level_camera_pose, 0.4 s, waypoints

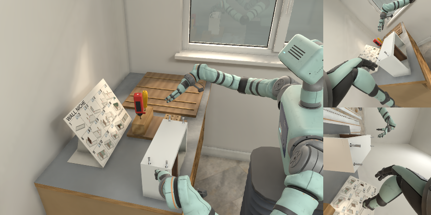R 28 640 1127, -77 64 5, -27 -26 -93, 64, tips 12 1 104, 20 78 106, 5 78 105. L -3 677 593, -9 97 24, 34 26 -90, 81, tips 12 10 103, 20 -89 104, 5 -90 106. Base. Camera 912, -1 52 85, 100 2 0
R507660532423564505473474407064t500500500i500500500m500500500 L499669398491597524534526410081t500500500i500500500m500500500 B500500500

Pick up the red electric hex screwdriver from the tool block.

R501658540410542486512491401065 Lm500501500
